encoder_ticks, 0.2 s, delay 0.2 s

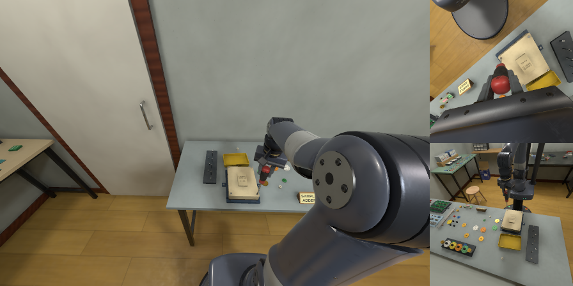R joints 8 12 97 0 70 -166, 411 -49 1023, 0 0 -100, 38 93 0, 31. Torso joints 469. Base. Camera 25 155 1505, 77 1 -64, 2 -100 0
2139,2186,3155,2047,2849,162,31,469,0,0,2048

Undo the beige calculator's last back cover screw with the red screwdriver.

2139,2176,3148,2045,2862,365,22,469,0,0,2048
